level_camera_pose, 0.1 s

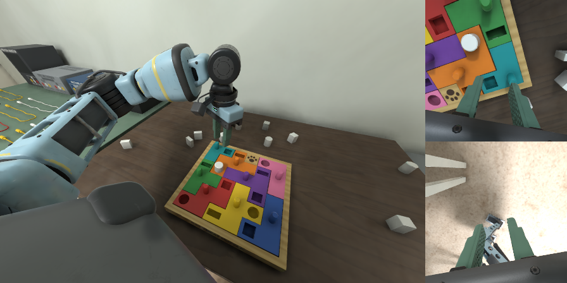R 395 265 -400, -1 100 1, -3 1 -100, 33. L 27 281 343, 0 100 -1, -54 1 84, 37. Base. Head 40 40. Camera 375, 0 65 76, 100 0 0
R599566150499600501497501400033 L507570336500600499446501584037 B500500500 E500500

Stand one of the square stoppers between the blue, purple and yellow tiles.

L509571348500600500456500590037
